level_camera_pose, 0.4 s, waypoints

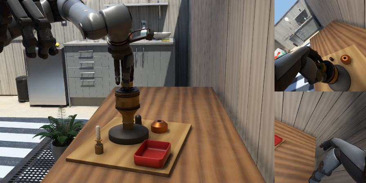R -198 48 500, 0 100 0, 89 0 -46, 96, tips 17 -13 122, 29 106 123, 6 107 125, -18 107 121. L -37 204 901, 0 100 0, -2 0 -100, 37, tips 17 -20 123, 26 -73 124, 6 -73 124, -15 -69 121. Base. Camera 398, -1 25 97, 100 2 0
R451512375500600500589500454096t500500500i500500500m500500500r500500500 L491551475500600500498500400037t500500500i500500500m500500500r500500500 B500500500

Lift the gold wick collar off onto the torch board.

R450512375500600500589500454096 L491551475499600500422499438039t500501500r500494500
